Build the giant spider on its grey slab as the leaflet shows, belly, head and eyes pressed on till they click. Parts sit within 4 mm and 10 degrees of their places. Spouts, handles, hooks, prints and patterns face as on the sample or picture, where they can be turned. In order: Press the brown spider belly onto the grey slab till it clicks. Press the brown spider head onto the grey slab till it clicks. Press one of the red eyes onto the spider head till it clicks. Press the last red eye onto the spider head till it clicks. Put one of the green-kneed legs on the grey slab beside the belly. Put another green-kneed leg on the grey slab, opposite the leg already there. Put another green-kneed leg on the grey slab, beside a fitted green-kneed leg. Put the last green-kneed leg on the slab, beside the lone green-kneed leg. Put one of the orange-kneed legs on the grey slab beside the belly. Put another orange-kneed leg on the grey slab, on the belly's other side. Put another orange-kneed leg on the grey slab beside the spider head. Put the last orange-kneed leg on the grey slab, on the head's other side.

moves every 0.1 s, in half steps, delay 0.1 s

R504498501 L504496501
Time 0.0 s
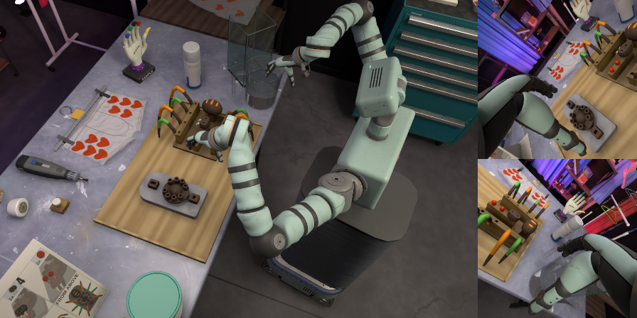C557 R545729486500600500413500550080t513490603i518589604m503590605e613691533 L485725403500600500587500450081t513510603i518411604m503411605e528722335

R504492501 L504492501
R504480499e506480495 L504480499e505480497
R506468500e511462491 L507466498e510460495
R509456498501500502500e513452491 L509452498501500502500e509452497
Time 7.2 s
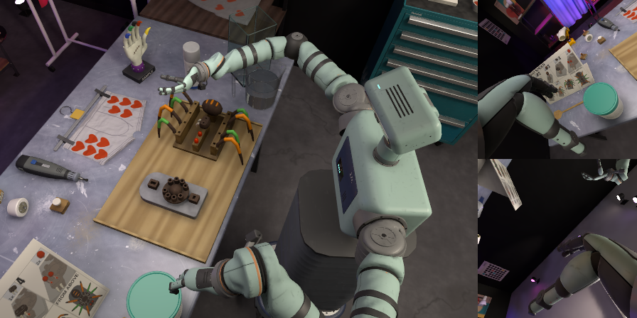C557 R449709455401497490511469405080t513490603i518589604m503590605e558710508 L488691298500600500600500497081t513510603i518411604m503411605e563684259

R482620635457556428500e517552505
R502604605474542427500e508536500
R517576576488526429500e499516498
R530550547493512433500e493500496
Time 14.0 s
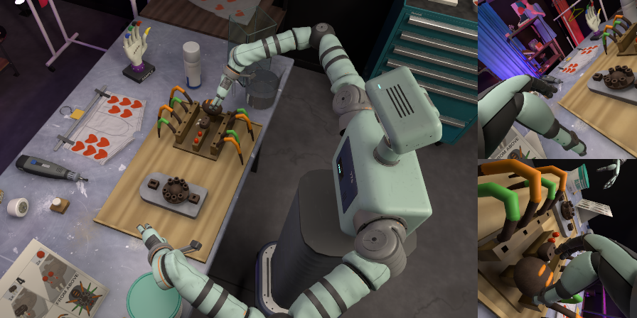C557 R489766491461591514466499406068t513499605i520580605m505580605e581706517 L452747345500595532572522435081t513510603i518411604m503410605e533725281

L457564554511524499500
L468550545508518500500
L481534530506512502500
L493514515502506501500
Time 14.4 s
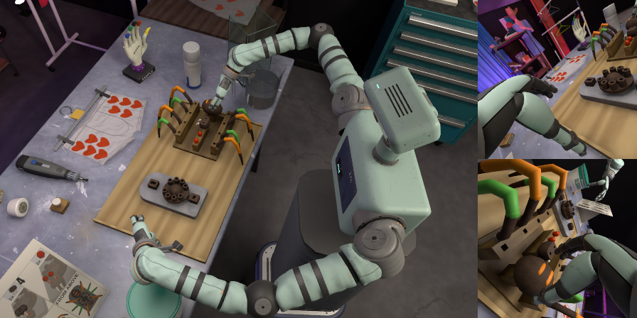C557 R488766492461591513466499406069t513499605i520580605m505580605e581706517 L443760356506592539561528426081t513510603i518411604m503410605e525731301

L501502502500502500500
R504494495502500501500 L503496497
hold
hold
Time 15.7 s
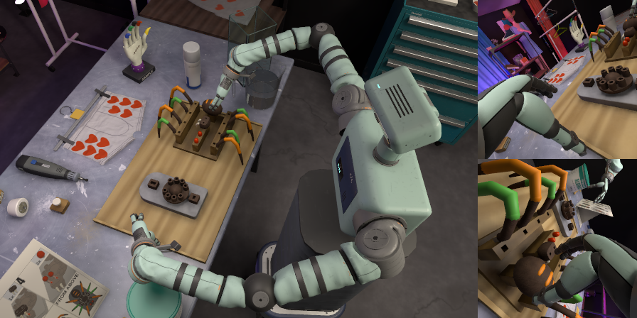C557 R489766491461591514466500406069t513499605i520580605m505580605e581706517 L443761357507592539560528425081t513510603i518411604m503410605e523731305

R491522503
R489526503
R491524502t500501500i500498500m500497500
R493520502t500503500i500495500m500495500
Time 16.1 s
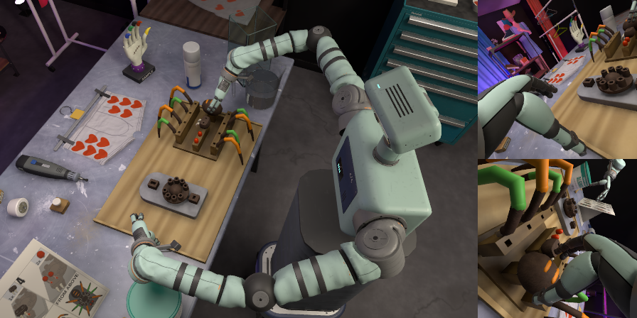C557 R487770492461591514466500406069t513499605i520580605m505580605e579710516 L443761357507592539560528425081t513510603i518411604m503410605e523731305

R496516501m500495500
R498508499t500503500i500495500m500495500
Rt500503500i500495500m500495500
Ri500495500m500495500
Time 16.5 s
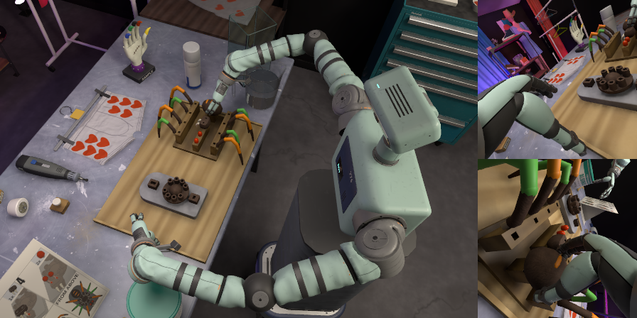C557 R485775493461591514466500406060t513502605i520575605m505575605e577713516 L443761357507592539560528425081t513510603i518411604m503410605e523731305

Rt500502500i500495500m500495500
Rt500503500i500495500m500495500
Ri500501500m500495500
Rt500499500i501500500m500499500
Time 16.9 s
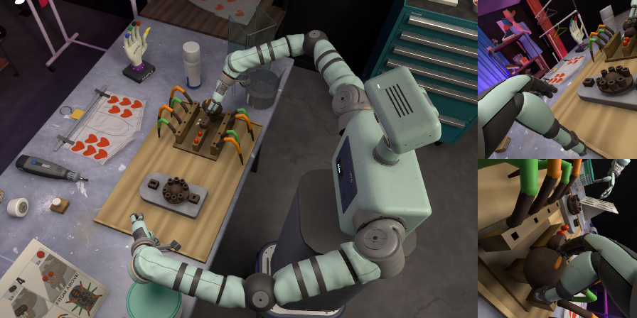C557 R485775493461591514466500406053t513504605i520570605m505569605e577713516 L443761357507592539560528425081t513510603i518411604m503410605e523731305

Rt500506500i500496500m500497499
R502492499t500514499i499492499m500494498
R502468499t501520498i499490499m500491498
R500440494
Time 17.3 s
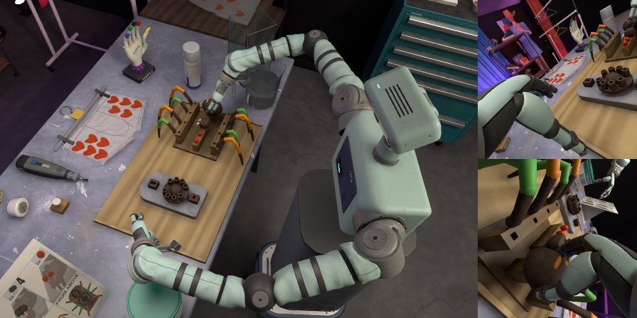C557 R485773493461591514466500406050t513506605i520569605m505567605e577713516 L443761357507592539560528425081t513510603i518411604m503410605e523731305

R487426473t501520498i499489499m500490498
R473428450
R455458420t500519498m500490498
R441490399i499489499
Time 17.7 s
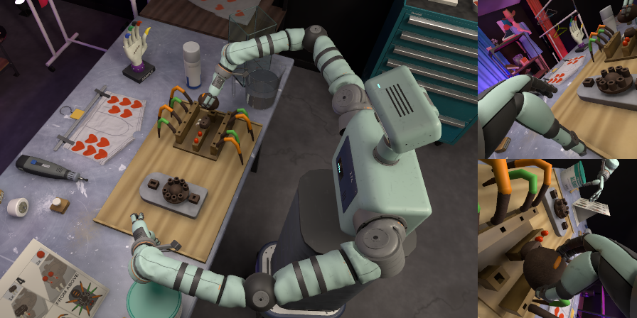C557 R480759485461591514466500406049t513506605i520569605m505567605e575708515 L443761357507592539560528425081t513510603i518411604m503410605e523731305

R437504391e417522464
R437506391e413522455
R439506392e412524446
R439508390e416520439
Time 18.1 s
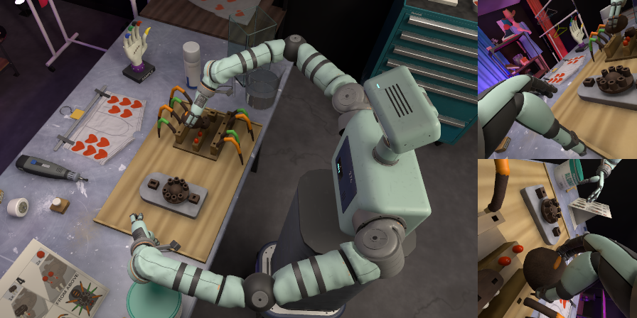C557 R468761465462591514466500406049t513506605i520568605m505566605e558712508 L443761357507592539560528425081t513510603i518411604m503410605e523730305

R441508390
R439506390
R437508389
R437510391
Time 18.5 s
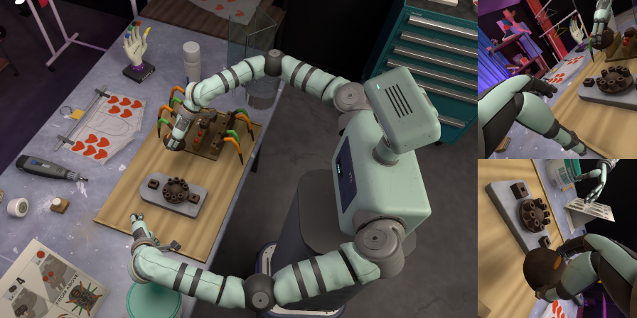C557 R452763437462591514466500406049t513506605i520568605m505566605e540716492 L443761357507592539560528425081t513510603i518411604m503410605e523731305

R441510392
R445510398
R460520425
R478528456
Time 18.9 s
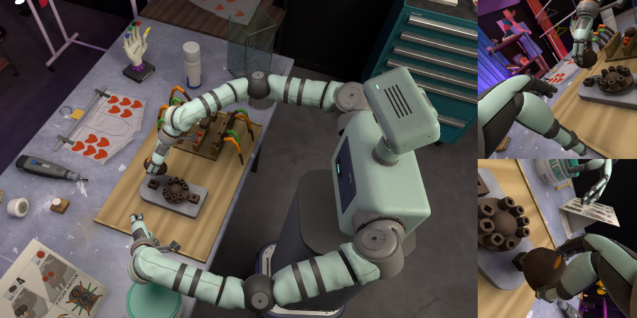C557 R440766417462591514466500406049t513506605i520568605m505566605e526719468 L443761357507592539560528425081t513510603i518411604m503410605e523731305

R491518483
R501504498
hold
hold
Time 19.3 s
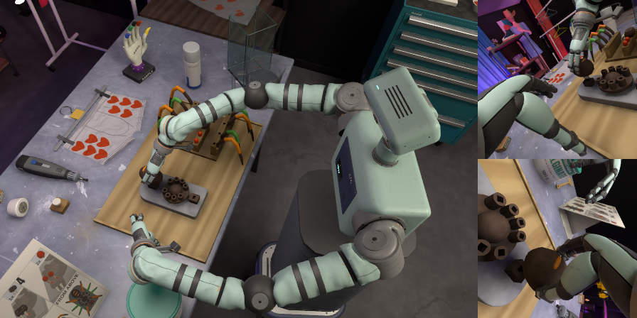C557 R436770410461591514466500406049t513506605i520568605m505566605e524722460 L443761357507592539560528425081t513510603i518411604m503410605e523731305

R504498501
hold
hold
R506498502
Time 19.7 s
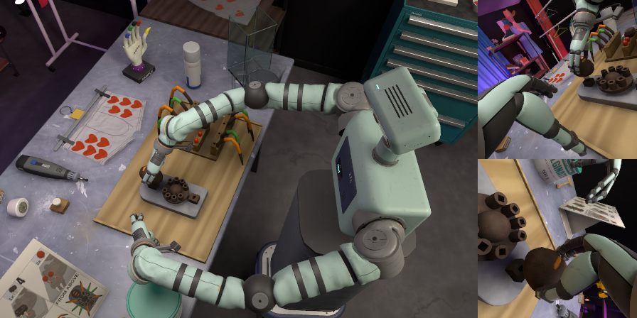C557 R436770410461591514466500406049t513506605i520568605m505566605e524722460 L443761357507592539560528425081t513510603i518411604m503410605e523731305

hold
hold
hold
hold
R503502497
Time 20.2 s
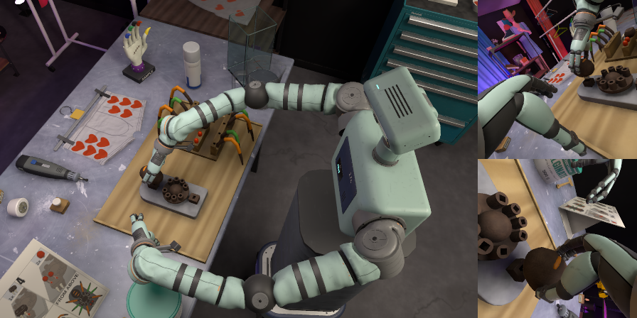C557 R436770411461591514466500406049t513506605i520568605m505566605e524722460 L443761357507592539560528425081t513510603i518411604m503410605e523731305

R501506496
R501506496
R504504499
R504506501
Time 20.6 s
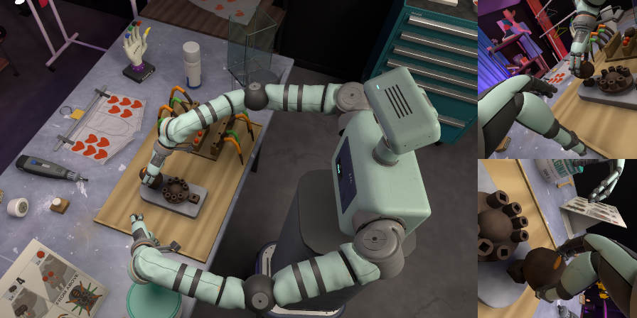C557 R436772410461591514466500406049t513506605i520568605m505566605e524723459 L443761357507592539560528425081t513510603i518411604m503410605e523731305

R504508501
R506508502
Rt503520498
hold
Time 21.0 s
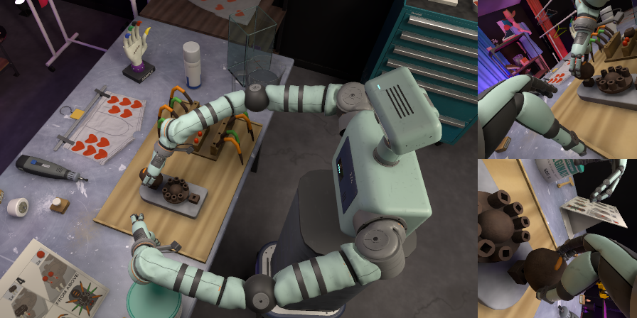C557 R436773410461591514466500406049t511506605i520568605m505567605e524724458 L443761357506592539560528425081t513510603i518411604m503410605e523731305

hold
R503508503496500499500
R503508503494502500500
R503508503496502501500
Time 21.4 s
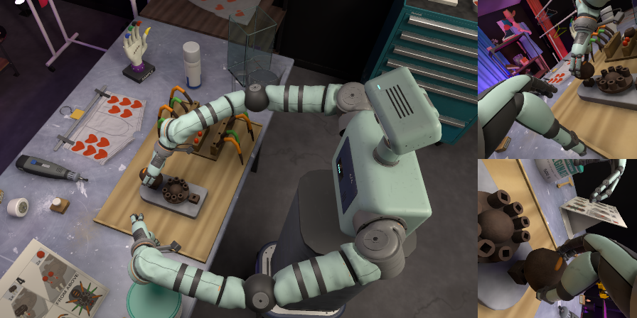C557 R436773410461591513466498406049t511505604i520568605m505566605e524724459 L443761357507592540560528425081t513510603i518411604m503410605e523731305

hold
Rt506521498
hold
hold
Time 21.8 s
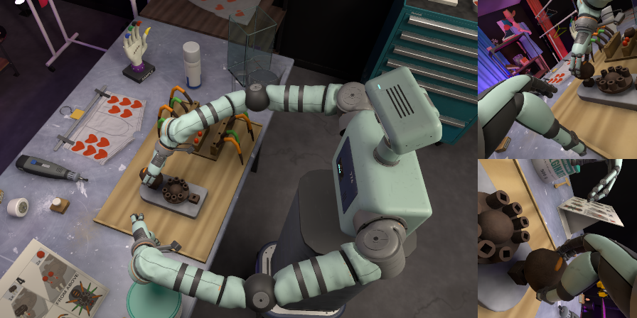C557 R436773410460591511465496406049t511505604i520568605m505566605e525725459 L443761357507592539560528425081t513510603i518411604m503410605e523731305

hold
R502508499
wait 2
R504500501498500501500
R504494501493502504500
R502502501e503502505
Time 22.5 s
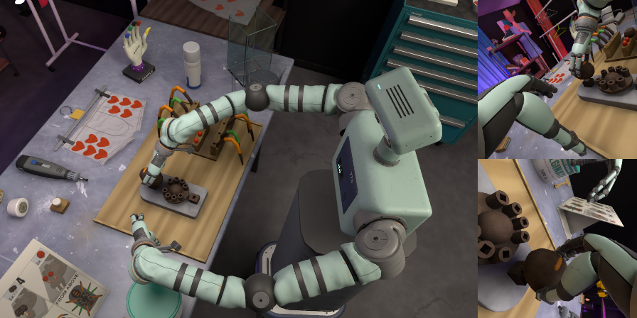C557 R436773410460591511465496406049t511505604i520567605m505566605e525725460 L443761357507592539560528425081t513510603i518411604m503410605e523731305

R504512501
hold
R504510499m499492499
hold
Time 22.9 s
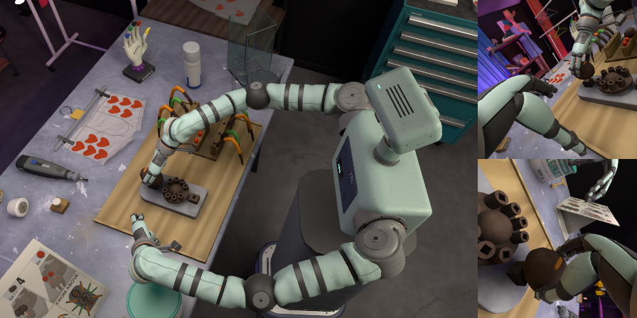C557 R436773410459591509464492407049t513505604i520568605m505565605e525725461 L443761357507592539560528425081t513510603i518411604m503410605e523731305

hold
R502500501
R500494500
R500502500
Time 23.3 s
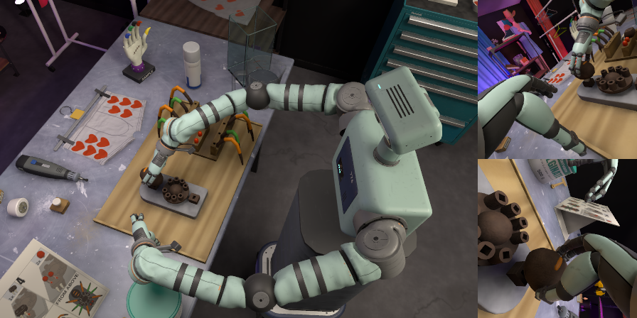C557 R436773410459591509464493407049t513505604i520568605m504566605e525724461 L443761357507592539560528425081t513510603i518411604m503410605e523731305

R502512499
R504512499
hold
hold
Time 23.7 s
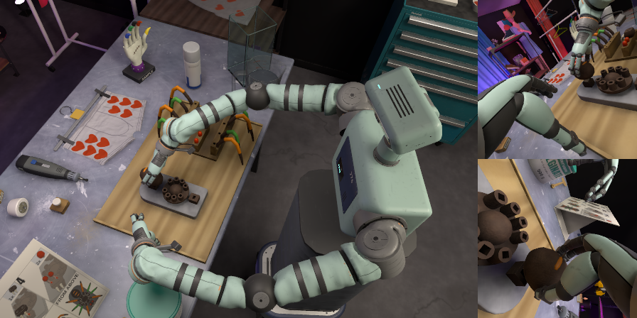C557 R436773410459591509464492407049t513505604i520568605m504565605e525725461 L443761357507592539560528425081t513510603i518411604m503410605e523731305

hold
R504500501499496504500t502521498i500491499m501493498
R505494504496494505500
hold
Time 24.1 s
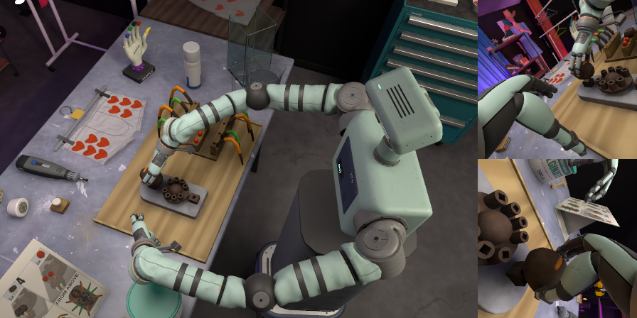C557 R436773410458590508464492407049t513505604i520568605m504565605e525725462 L443761357507592539560528425081t513510603i518411604m503410605e523731305

R502500501499500502500
R504506499
R504510499
R502510501
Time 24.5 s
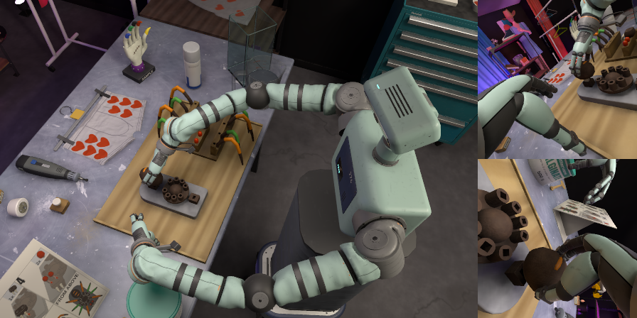C557 R436773410456590506466490406049t513505604i520568605m505566605e526726463 L443761357507592539560528425081t513510603i518411604m503410605e523731305

hold
hold
R502500501
R502494501
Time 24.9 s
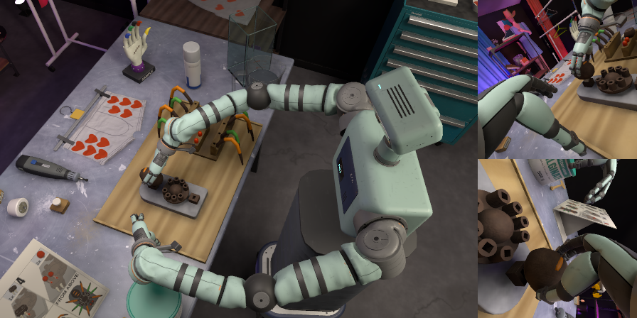C557 R436773410456589506466490406049t512505604i520568605m505566605e526726462 L443761357507592539560528425081t513510603i518411604m503410605e523731305

R500502500
R502510501
R504510499
hold
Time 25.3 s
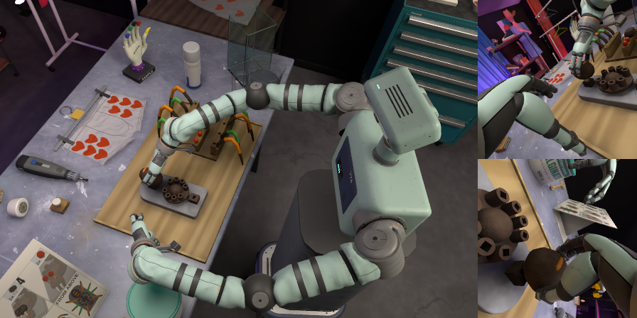C557 R436773410456590506466490406049t512505604i520568605m505566605e526726463 L443761357507592539560528425081t513510603i518411604m503410605e523731305

hold
hold
R502500501499500504500t505521498m500491498
R504494501498502506500
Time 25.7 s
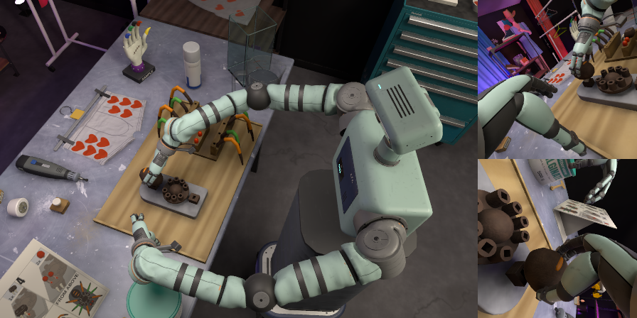C557 R436773410456589506466490406049t511505604i520568605m505566605e526726462 L443761357507592539560528425081t513510603i518411604m503410605e523731305

R504502501499502504500
R504510499
R506510500
R504510499
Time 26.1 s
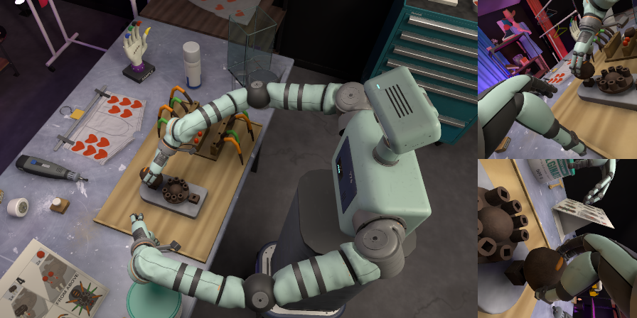C557 R436773410453588506466488407049t513505604i520568605m504566605e526726464 L443761357507592539560528425081t513510603i518411604m503410605e523731305

hold
hold
R502500501
R502494501
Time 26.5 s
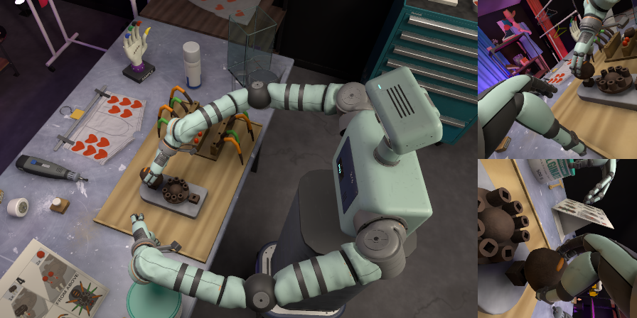C557 R436773410453588506466488407049t512505604i520568605m504566605e526727464 L443761357507592539560528425081t513510603i518411604m503410605e523731305

R502502501
R504510499
R504510499
R502510499
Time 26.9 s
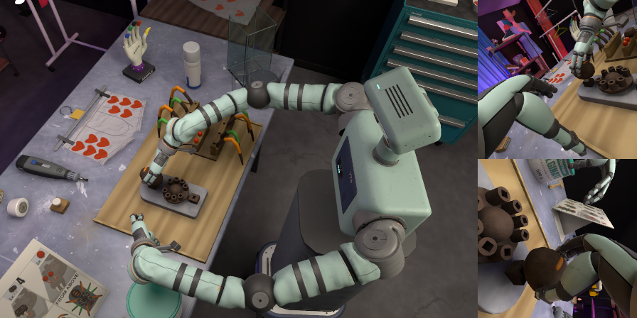C557 R436773410453588506466488407049t513505604i520568605m504566605e526727465 L443761357507592539560528425081t513510603i518411604m503410605e523731305

hold
hold
R502506501
R502502501
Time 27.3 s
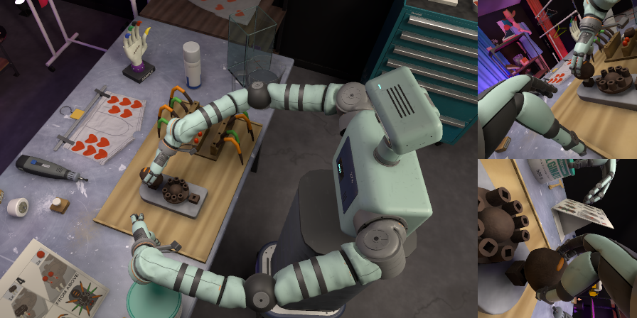C557 R436773410453588506466488407049t512505604i520568605m504566605e526727464 L443761357507592539560528425081t513510603i518411604m503410605e523731305

R501498498507500496500
R501494496515500492500
R501494496515500492500
R502494499510500495500
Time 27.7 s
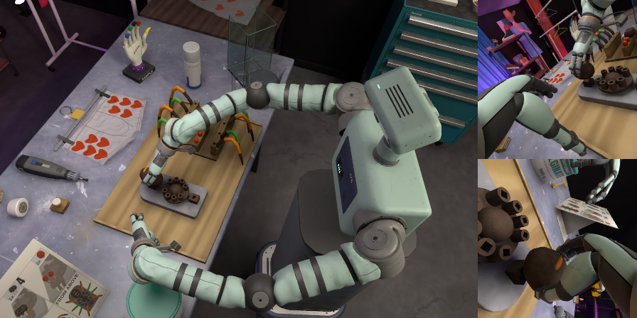C557 R436772410456589511466494406049t514505604i520568605m504566605e525725462 L443761357507592539560528425081t513510603i518411604m503410605e523731305

R504496499505500497500
R506498500t500521498i499489499m501492499
R506504502
R503512503
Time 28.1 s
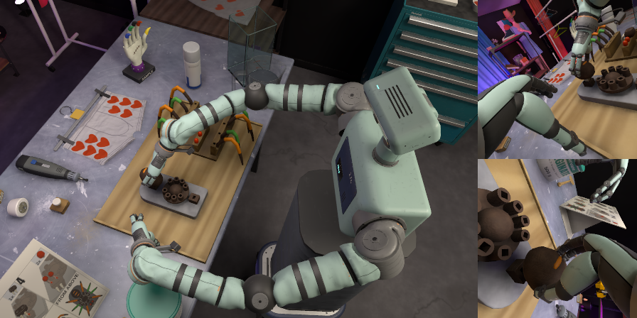C557 R436772410458590515466500406049t515505604i520568605m504566605e524723460 L443761357507592539560528425081t513510603i518411604m503410605e523731305

hold
hold
hold
hold
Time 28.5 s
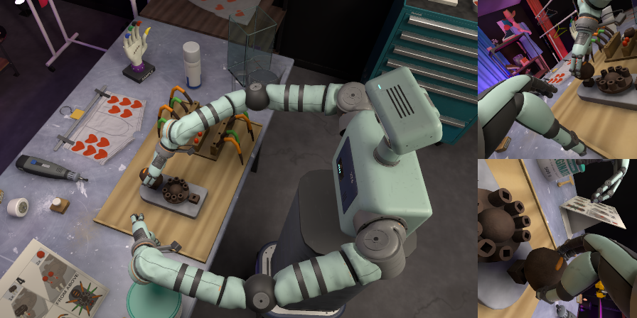C557 R436773410458589515466499406049t512506604i520568605m505567605e524724460 L443761356507592540560528425081t513510603i518411604m503410605e523731305

R503502503
R505496504
R503496505
hold
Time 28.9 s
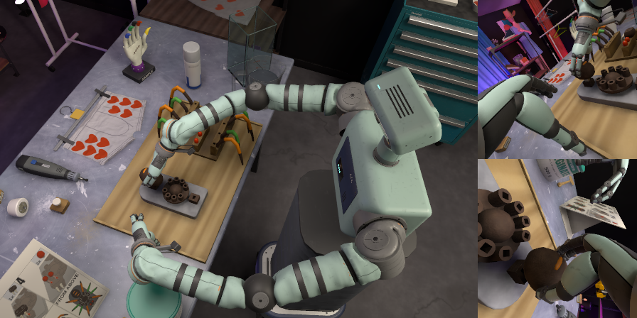C557 R436773410458590515466500406049t513506604i520568605m505567605e524723460 L443761357507592540560528425081t513510603i518411604m503410605e523731305

R506500502
R506504502
R505504504
R505506504
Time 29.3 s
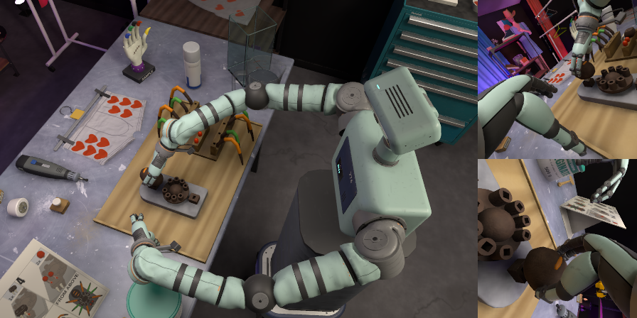C557 R436773410458589515466500406049t513506604i520568605m505566605e525723460 L443761357507592539560528425081t513510603i518411604m503410605e523731305

R503508503
R503510503
hold
hold
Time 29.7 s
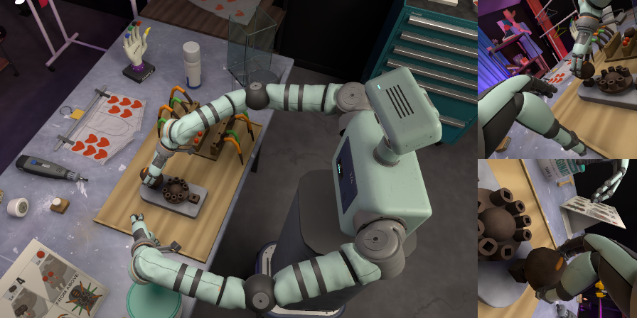C557 R436773410458589515465499406049t512506604i520568605m505567605e525724461 L443761356507592540560528425081t513510603i518411604m503410605e523731305

hold
R503502503
R503496505
R503498505
R503498503
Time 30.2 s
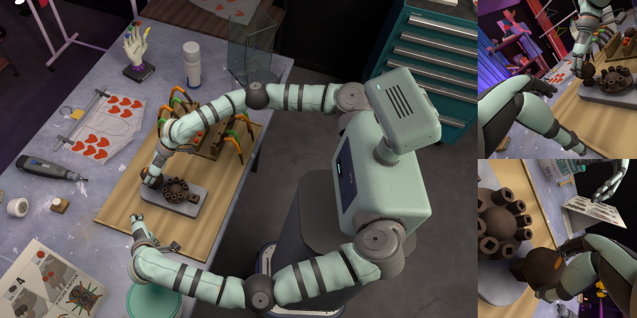C557 R436773411458590515466500406049t513506604i520568605m505566606e525724461 L443761357507592540560528425081t513510603i518411604m503410605e523731305

R505500504
R507500504e497494497
R506500502e499496496
R504502501m500490497
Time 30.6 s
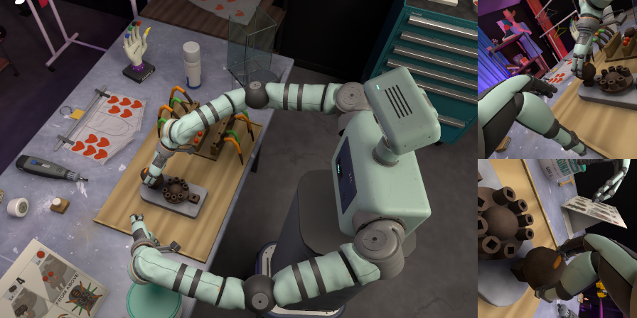C557 R436774411458590515466499406049t514506605i520569605m505567606e525723461 L443761356507592540560528425081t513510603i518411604m503410605e523731305

hold
R503498503
hold
hold
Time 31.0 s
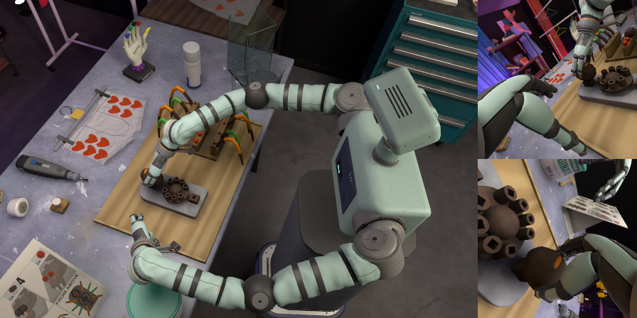C557 R436774411458590515466499406049t514506605i520569605m505566605e525724461 L443761357507592539560528425081t513510603i518411604m503410605e523731305

R504500501t500524497i498487498m500488497
R504504501t502536492i498481496m499483495
R503508503t502538491i498480496m499482495
R503510503t503540490i498478496m500480494
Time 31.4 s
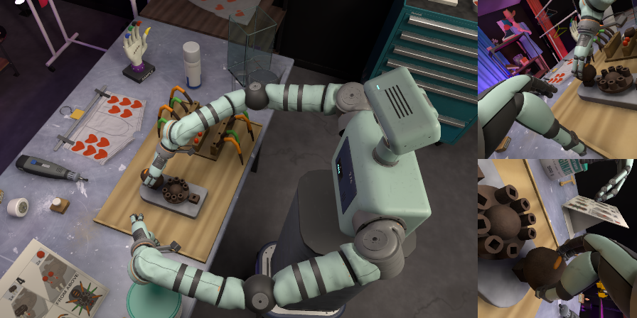C557 R436775411458590515466500406048t513507605i520568605m505566605e525724461 L443761357507592540560528425081t513510603i518411604m503410605e523731305

R505514504
R505520504
R503524505
R503524505t506539490
